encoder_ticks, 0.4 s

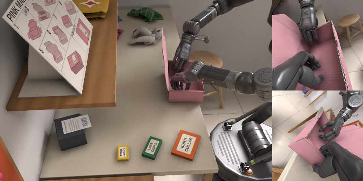R joints 42 40 -60 94 64 -45 -46, 494 -119 830, 36 -3 -93, 18 98 3, 21, tips 15 33 123, 21 69 125, 4 69 125, -12 68 121, -27 66 109. L joints 64 28 -87 76 89 -41 -33, 500 46 817, 0 0 -100, -31 95 0, 24, tips 15 -28 124, 21 -66 125, 4 -68 125, -12 -69 122, -28 -71 109. Torso joints 352. Base. Camera 784 1086 1750, -4 -75 -66, -100 7 -2
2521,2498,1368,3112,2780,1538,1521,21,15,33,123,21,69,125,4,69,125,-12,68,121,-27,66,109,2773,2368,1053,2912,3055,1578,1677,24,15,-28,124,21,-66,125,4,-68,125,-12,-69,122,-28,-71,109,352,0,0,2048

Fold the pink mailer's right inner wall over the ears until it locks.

2517,2503,1370,3116,2780,1546,1518,5,17,53,116,20,54,121,4,64,124,-12,65,120,-27,66,109,2774,2369,1052,2914,3053,1577,1680,33,15,-23,125,21,-73,126,3,-69,125,-12,-70,122,-28,-72,109,352,0,0,2048
